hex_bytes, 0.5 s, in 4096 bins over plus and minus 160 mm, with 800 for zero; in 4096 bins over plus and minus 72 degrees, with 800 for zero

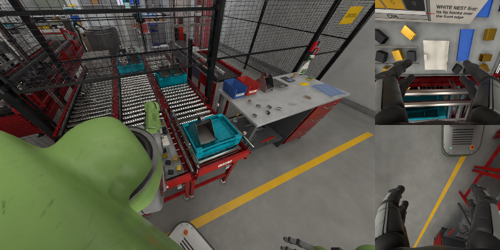R 437 668 -45, 0 100 0, -73 0 68, 126, tips 18 -74 147, 18 74 147, -18 74 147, -18 -74 147. L -224 740 636, -2 100 5, -37 -5 93, 100, tips 18 58 147, 18 -58 147, -18 -58 147, -18 58 147. Base. Head 43 46. Camera 883, 0 72 70, 100 0 0

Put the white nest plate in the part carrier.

7F97FC8038028008000008008008008008008008008008008008008007F98008008008008003378008008008008008008008008008008008008397E6801800800
